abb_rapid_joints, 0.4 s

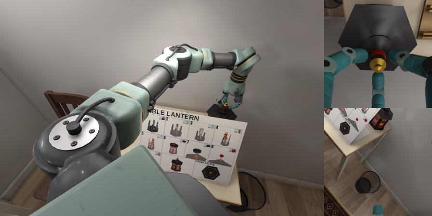R joints 16 61 17 128 -97 96 -142, 380 -262 417, 34 78 -52, 92 -39 2, 142, tips 0 -82 147, 71 41 147, -71 41 147. L joints 83 31 -89 59 -126 102 158, 629 271 195, 0 0 -100, -95 32 0, 32, tips 0 24 146, 21 -12 147, -21 -12 147. Torso joints 479. Base. Head 52 47. Camera 75 62 714, 41 54 -73, 79 -61 0
T_ROB_R: MoveAbsJ [16.4,61.2,17.4,128.1,-97.0,96.3,-141.9], vmax, fine, tool0;
T_ROB_R: g_MoveTo 142.1;
T_ROB_R: Set_thumb [0.0,-81.8,146.7];
T_ROB_R: Set_index [70.7,40.8,146.7];
T_ROB_R: Set_middle [-70.7,40.8,146.7];
T_ROB_L: MoveAbsJ [82.7,30.6,-88.9,58.9,-125.7,101.8,158.1], vmax, fine, tool0;
T_ROB_L: g_MoveTo 31.7;
T_ROB_L: Set_thumb [0.0,23.8,146.2];
T_ROB_L: Set_index [20.6,-12.0,146.5];
T_ROB_L: Set_middle [-21.0,-11.6,146.7];
Set_torso [478.9];
Set_base [0.0,0.0,0.0];
Set_head [52.3,47.1];

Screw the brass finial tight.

T_ROB_L: MoveAbsJ [82.6,31.1,-88.9,59.5,-125.8,101.7,158.2], vmax, fine, tool0;
T_ROB_L: g_MoveTo 29.4;
T_ROB_L: Set_thumb [0.0,21.9,146.2];
T_ROB_L: Set_index [18.7,-11.0,146.5];
T_ROB_L: Set_middle [-18.4,-10.6,146.8];
Set_base [-0.1,0.1,0.0];
